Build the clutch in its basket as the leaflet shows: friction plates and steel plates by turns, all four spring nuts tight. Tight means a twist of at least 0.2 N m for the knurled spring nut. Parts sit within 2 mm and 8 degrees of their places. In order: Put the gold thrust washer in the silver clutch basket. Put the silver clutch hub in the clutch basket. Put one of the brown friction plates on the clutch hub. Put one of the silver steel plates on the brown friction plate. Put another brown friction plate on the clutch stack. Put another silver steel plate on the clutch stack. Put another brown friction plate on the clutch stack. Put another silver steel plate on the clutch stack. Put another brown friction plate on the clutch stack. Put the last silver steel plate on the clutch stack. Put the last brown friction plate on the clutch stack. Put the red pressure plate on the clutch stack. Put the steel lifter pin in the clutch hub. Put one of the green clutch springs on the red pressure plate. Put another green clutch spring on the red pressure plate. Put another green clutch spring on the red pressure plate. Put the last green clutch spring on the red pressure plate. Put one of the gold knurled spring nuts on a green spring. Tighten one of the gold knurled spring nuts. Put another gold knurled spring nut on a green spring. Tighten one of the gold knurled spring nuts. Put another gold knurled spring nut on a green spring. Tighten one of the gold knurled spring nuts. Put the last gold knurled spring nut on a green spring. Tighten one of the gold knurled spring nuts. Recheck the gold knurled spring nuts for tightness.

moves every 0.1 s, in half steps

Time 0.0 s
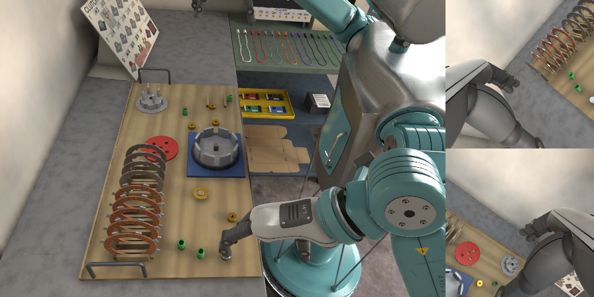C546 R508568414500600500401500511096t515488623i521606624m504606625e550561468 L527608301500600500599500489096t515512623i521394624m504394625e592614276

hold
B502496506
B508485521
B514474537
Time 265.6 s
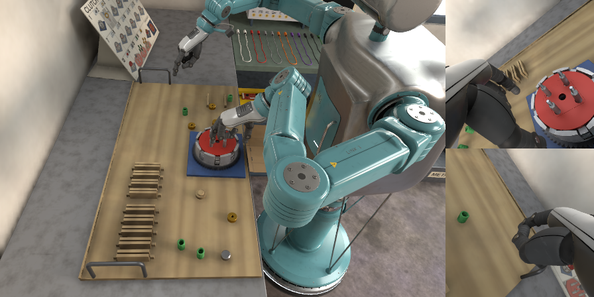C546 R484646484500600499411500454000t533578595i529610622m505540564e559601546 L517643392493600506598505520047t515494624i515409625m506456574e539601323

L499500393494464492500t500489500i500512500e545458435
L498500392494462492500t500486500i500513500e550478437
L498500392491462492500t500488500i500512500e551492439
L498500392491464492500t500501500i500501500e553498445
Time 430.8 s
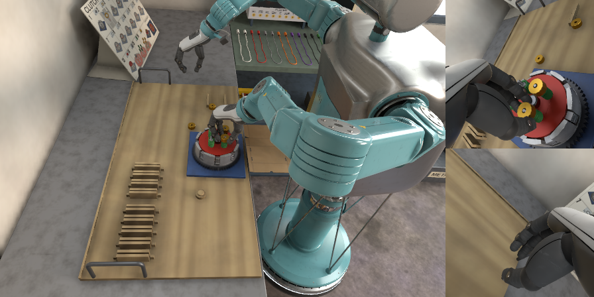C546 R485646484500600500400500495026t515526625i524568625m506567625e555591543 L514648402498600499583501444017t514470625i525437627m506438626e544575321

Lt499502500i500499500m500499500
Lt500502500i500498500m500498500
L500500500t500502499i500498499m500497499
Lt500503500i500496499m500496499
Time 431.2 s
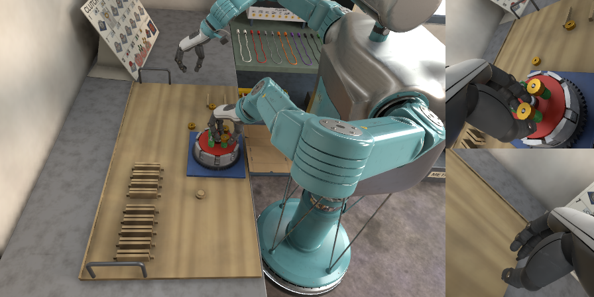C546 R485646484500600500400500495026t515526625i524568625m506567625e555591543 L515648403499600498582500442023t513473624i526435626m506435625e545575320

Lt500502500i500497499m500496499
L500500500500494500500i499496500m500499500
L500500500500458500500t501500500i499499500
L500500500502418499500i499500500e466496560
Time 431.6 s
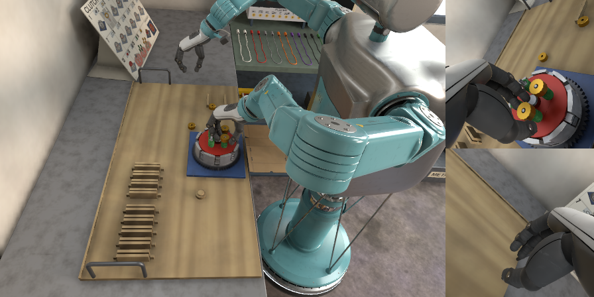C546 R485646484500600500400500495026t515526625i524568625m506567625e555591543 L515648402499600498588500453027t513474624i525432626m506433625e543576322

L498500501501398502500t501499500
L499502498500392503500e458494598
L499506496501392502500
L497502500501394502500t501497500i499505500m500502501e471506598
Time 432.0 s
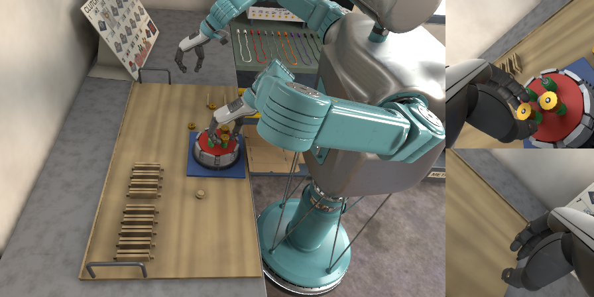C546 R484646484500600500400500495026t515526625i524568625m506567625e555591543 L514648402499600500593501537025t514473624i524433626m506433625e535575341

L501498502500394500500t501495500i499507500m500504501
L501498502498400501500t501500500i500507500m500505500
L500502500498436501500i500507500m500506500
L500502500500482500500t501499499i500503499m500501499
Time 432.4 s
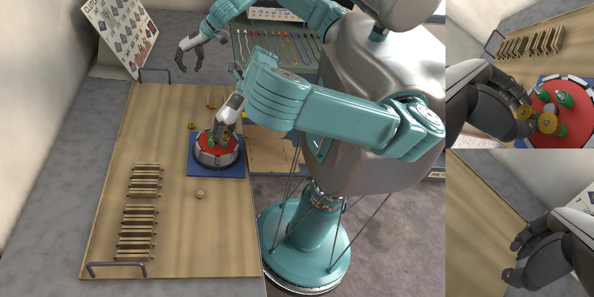C546 R484646484500600500400500495026t515526625i524568625m506567625e555591543 L514648403498600499558502581020t515474625i524440626m506438626e531578356

L502500499499538498500t501492499i499503499m500502499e505488478
L503500500499582498500t501486497i499504498m500503498
L500500500499602498500t501484496i499507498m500506498e518480427
L500500500499606498500t500486496i499508497
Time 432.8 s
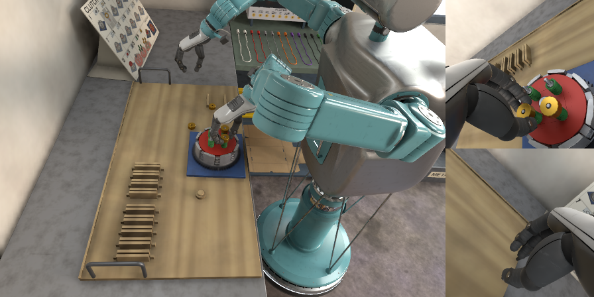C546 R485646484500600500400500495026t515526625i524568625m506567625e555591543 L514648403499600498593502536017t516470624i524439626m507438625e533575346

L500500500499606498500t500487496e530496404
L500500500499606498500e538500397
L502500499500608497500
L502500499502602499500t500490497i498506498m500504498e546504414
